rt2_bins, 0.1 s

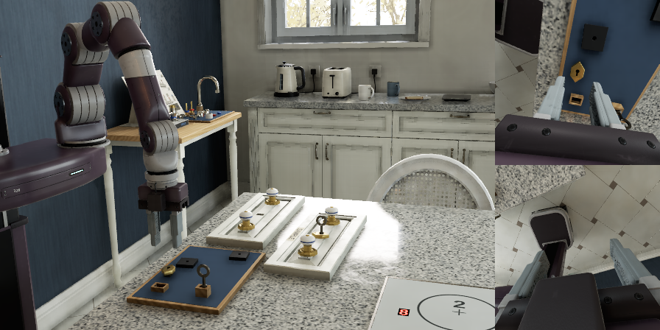R 288 -320 285, 0 0 -100, 0 -100 0, 94. L 409 61 95, 0 1 -100, 97 25 0, 38. Base. Camera 1188 -900 551, -50 84 -24, 86 50 -3

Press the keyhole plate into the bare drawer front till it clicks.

0 128 128 128 128 128 128 0 129 127 116 128 128 127 151 128 128 128
